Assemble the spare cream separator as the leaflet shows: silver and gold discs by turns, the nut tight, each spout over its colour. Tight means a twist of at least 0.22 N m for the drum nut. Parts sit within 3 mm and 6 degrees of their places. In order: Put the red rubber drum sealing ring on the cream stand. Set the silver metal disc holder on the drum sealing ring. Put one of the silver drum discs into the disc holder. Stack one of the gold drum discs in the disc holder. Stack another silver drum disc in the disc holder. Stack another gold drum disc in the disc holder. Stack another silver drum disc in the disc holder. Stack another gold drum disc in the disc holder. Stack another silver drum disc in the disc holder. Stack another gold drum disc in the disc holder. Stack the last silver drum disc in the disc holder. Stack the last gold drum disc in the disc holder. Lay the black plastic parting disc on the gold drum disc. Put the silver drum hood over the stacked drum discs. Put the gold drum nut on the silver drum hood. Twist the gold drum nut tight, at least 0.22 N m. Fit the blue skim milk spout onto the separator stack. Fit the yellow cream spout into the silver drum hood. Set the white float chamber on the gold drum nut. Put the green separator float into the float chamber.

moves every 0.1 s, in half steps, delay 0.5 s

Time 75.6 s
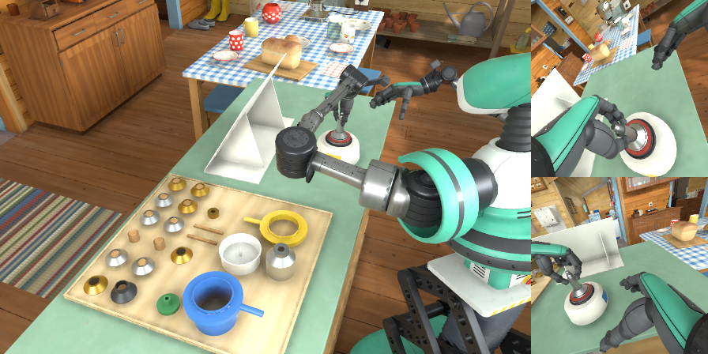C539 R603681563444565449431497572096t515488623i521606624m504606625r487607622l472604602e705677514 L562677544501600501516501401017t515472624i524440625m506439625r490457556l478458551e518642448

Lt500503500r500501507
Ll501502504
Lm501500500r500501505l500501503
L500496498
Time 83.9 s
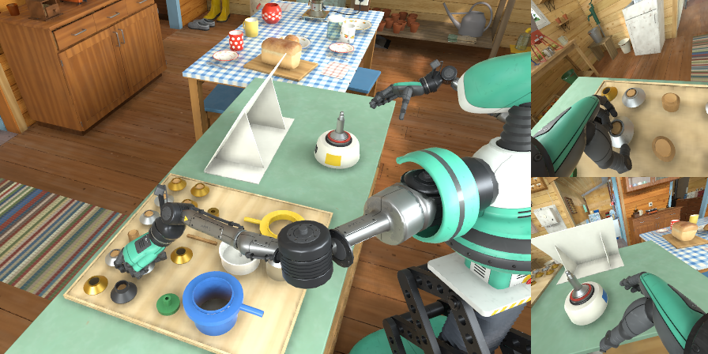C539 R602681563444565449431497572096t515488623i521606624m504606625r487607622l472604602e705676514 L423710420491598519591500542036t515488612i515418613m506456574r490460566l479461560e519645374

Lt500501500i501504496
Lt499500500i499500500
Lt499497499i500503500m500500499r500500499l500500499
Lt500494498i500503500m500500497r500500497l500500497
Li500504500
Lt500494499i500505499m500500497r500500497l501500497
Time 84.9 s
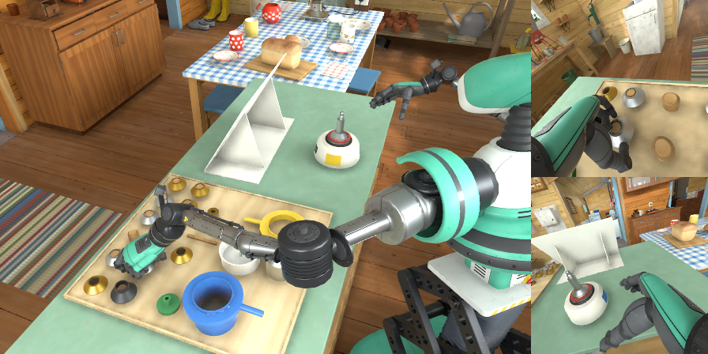C539 R603681563444565449431497572096t515488623i521606624m504606625r487607622l472604602e705676514 L423710420491598519591500542032t516485608i516421609m506456572r490460565l479461559e519645374

L500496500
L500490500m500500497r500499497l500499498
L500482500
L500470500t501492497i501506497m500499498l500499498
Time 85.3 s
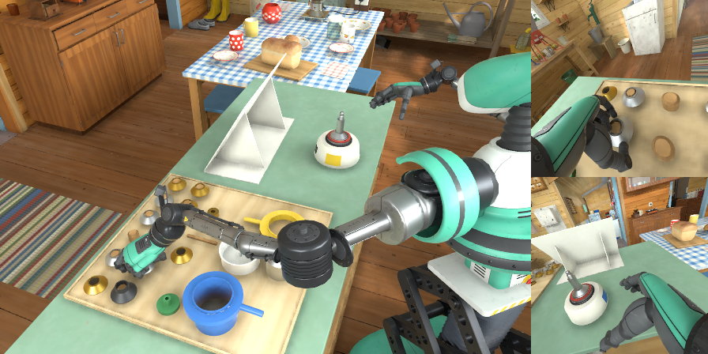C539 R603681563444565449431497572096t515488623i521606624m504606625r487607622l472604602e705676514 L423710420491598519591500542031t515485608i516422609m506456568r490460561l479460555e519645374

L500462500i501504498r499499499l500499499e504508494
L500462500t501494497i501506498e502506496
L500470500r500499499
L500482500r500498499
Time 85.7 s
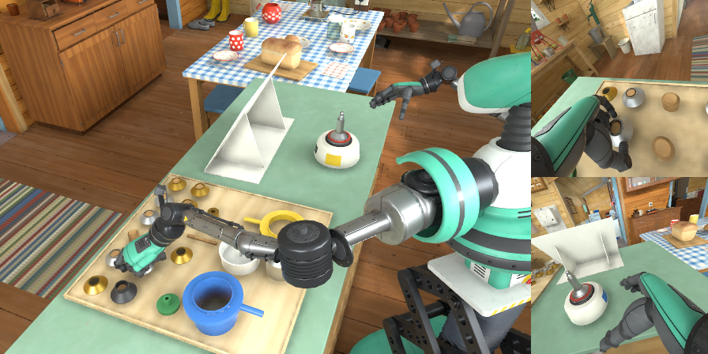C539 R602681563444565449431497572096t515488623i521606624m504606625r487607622l472604602e705676514 L423710421492598519591500542029t515484608i516424608m506456565r490460558l479460553e519645374

L502492500t500494499
hold
hold
hold
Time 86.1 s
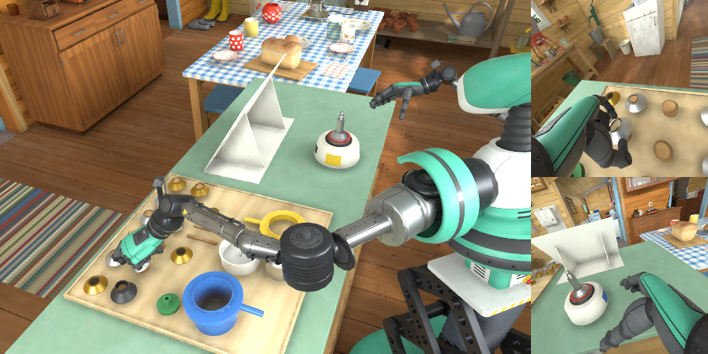C539 R602681563444565449431497572096t515488623i521606624m504606625r487607622l472604602e705677514 L423703421491598519591500542025t516480607i517426607m506455563r490458557l478458551e520646373

L513492511500504500500
L530484526498510502500
L551478547498520504500
L570480562498528504500
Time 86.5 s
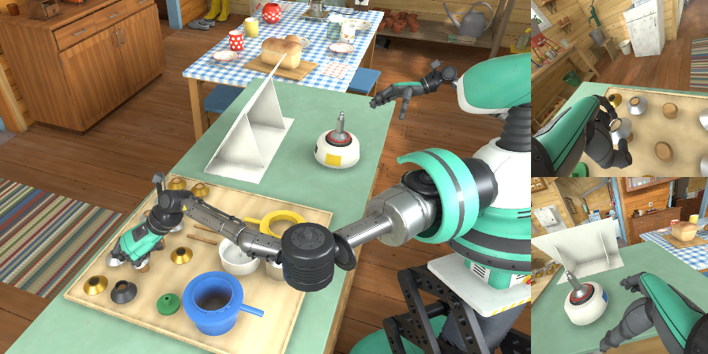C539 R603681563444565449431497572096t515488623i521606624m504606625r487607622l472604602e705676514 L423701421491598519591500542025t517480607i517426607m506455563r490457556l478458551e520645372

L583478573496532504500
L585478577496532504500e517502479
L587478578498532502500e513504483
L587478578498534502500e507502491
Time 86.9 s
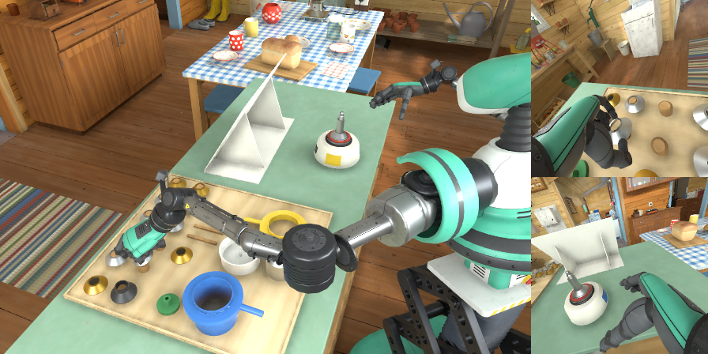C539 R602681563444565449431497572096t515488623i521606624m504606625r487607622l472604602e705676514 L426699423491598519592500539025t516481607i517426607m506455563r490457556l478458551e521645371

L587478576498534504500e506498494
L587480576498534504500e502502498
L587476578500534504500
L587478578500534504500
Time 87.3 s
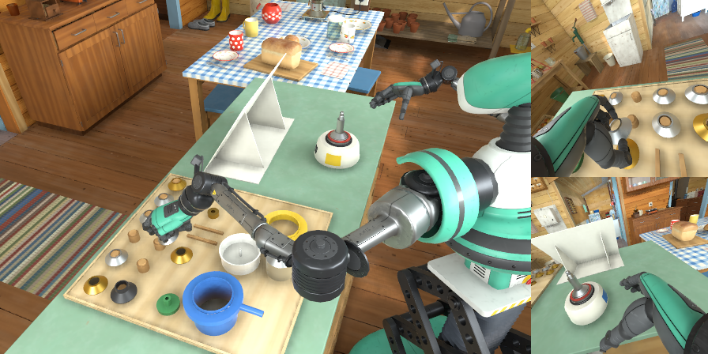C539 R603681563444565449431497572096t515488623i521606624m504606625r487607622l472604602e705676514 L442695437491598518598505519025t516481607i517426607m506455563r490457556l478458551e525644366

L585478577500534504500
L585478577500534504500
L585478577500534506500
L585478577500534506500e478506530
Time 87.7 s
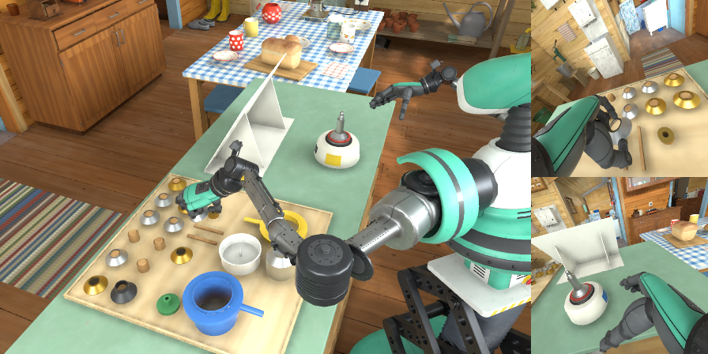C539 R602681563444565449431497572096t515488623i521606624m504606625r487607622l472604602e705677514 L460690452492598519600509496025t516481607i517426607m506455563r490457556l478458551e526645365

L585478577502532504500e474510538
L585478577502532504500
L585478575502534504500
L585478575502534506500
